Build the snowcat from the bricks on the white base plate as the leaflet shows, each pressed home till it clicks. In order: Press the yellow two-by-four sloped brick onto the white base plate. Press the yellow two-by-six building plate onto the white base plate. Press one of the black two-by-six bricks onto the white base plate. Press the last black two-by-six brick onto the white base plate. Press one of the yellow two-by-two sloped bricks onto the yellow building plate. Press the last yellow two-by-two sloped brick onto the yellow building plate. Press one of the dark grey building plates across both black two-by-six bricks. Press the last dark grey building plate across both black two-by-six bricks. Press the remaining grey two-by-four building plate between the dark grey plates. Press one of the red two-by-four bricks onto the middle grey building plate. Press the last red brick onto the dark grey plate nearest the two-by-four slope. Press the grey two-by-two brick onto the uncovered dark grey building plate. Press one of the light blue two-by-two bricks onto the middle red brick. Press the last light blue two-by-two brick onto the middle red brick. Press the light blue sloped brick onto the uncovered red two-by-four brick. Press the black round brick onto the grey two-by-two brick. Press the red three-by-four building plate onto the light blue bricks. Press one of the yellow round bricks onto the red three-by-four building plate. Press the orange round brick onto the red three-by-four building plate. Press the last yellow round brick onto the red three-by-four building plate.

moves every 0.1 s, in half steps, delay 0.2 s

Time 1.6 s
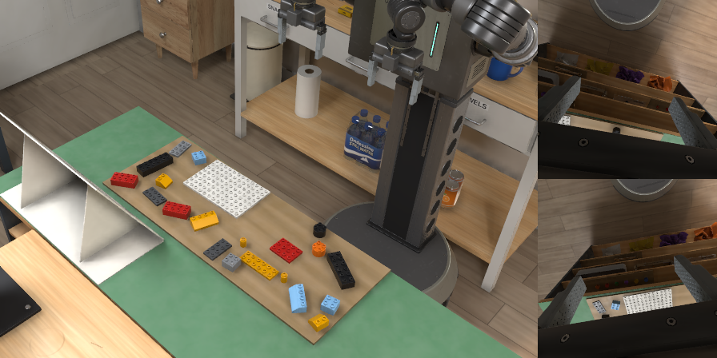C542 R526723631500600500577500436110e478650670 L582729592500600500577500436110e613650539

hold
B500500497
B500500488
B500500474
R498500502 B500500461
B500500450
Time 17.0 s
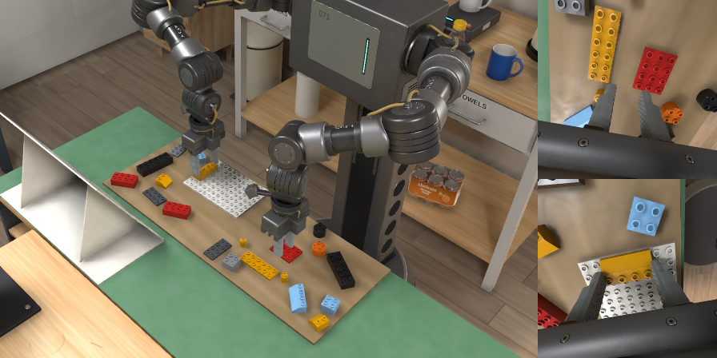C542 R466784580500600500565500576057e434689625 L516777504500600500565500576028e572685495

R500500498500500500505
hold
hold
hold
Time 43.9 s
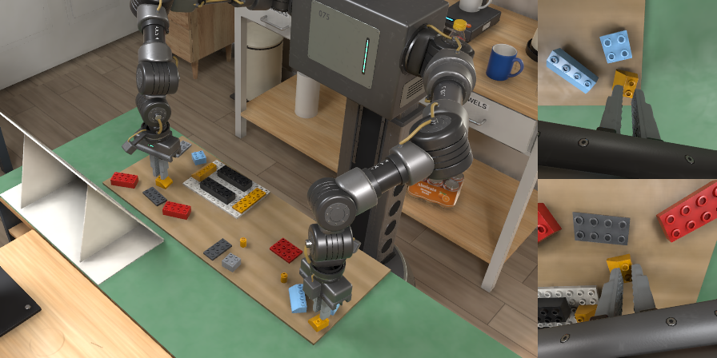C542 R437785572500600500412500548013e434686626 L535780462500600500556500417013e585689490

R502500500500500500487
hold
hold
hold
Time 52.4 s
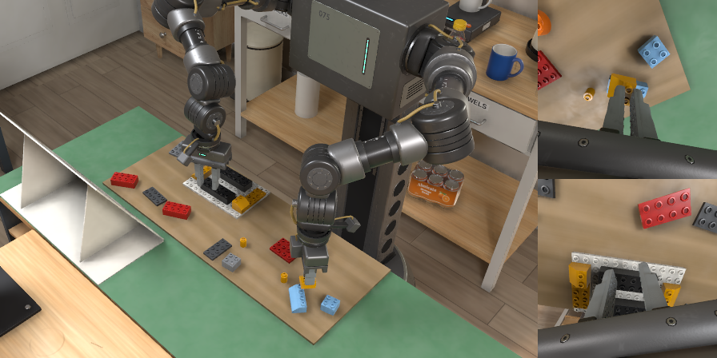C542 R464775553500600500402500519029e449678608 L527773485500600499494499400009e582679493

R403512515500430500500e478510522 L457496621502592500500
R419516512500428500500e479522518 L455498622500594500500
R439518511500432502500e482532511 L457498621500592500500
R454518506498438502500e485530509 L457496621500592500500
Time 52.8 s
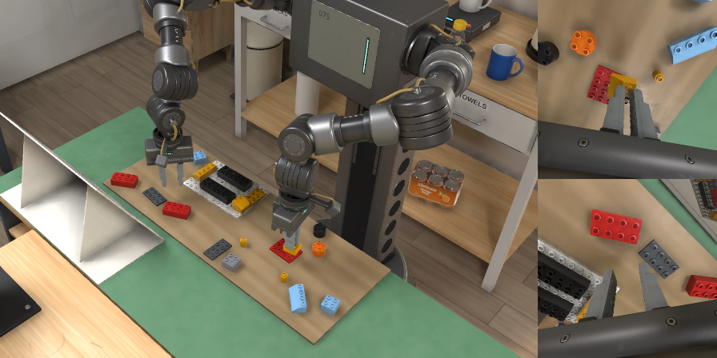C542 R444777556501600500404501471029e444680613 L518773509500600500435500424009e570676498

R476516502498454500500 L458496619502590500500
R488514502500466500500 L458498619502592500500
L458500621500592500500
L458500617500590500500
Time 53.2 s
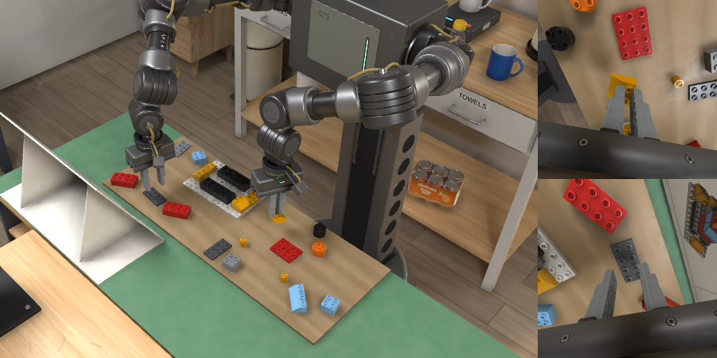C542 R435781558501600500423500437029e443684614 L509772534500600500402500479009e554673509

L462504604500586500500e431490571
R500500500500498500500 L469512587502580500500e442494565
L481524556502564500500
L491532528500546502500
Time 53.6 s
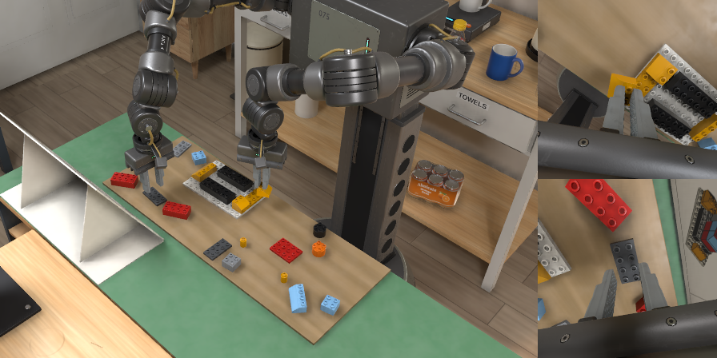C542 R435781558500600500426500433029e443684613 L501773556500600499408501540009e539671523

L497530509500524502500
L498522502
hold
hold
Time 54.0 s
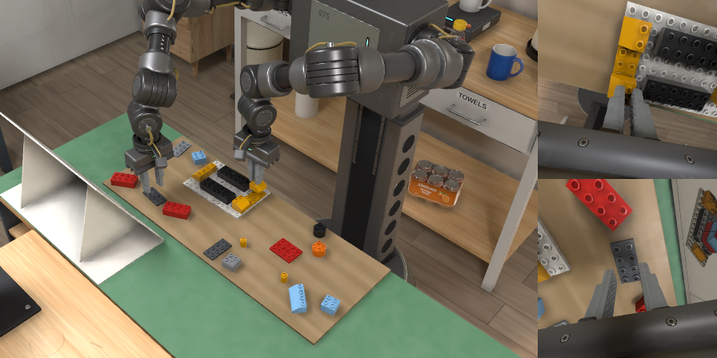C542 R435782558500600500427500432029e443684613 L499779562500600500423500564009e536675526

hold
hold
L502502498
L502504498
